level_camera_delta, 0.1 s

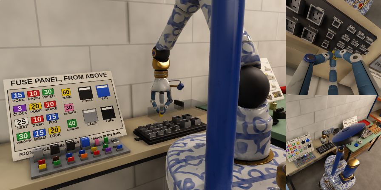R 74 285 924, 0 100 0, -88 0 -47, 5, tips 0 -9 144, 10 4 145, -10 4 145. Base. Camera 376, -1 22 97, 100 3 0

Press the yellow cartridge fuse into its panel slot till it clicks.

R524508515500500499502t500513491i476490484m524489484 B500500500
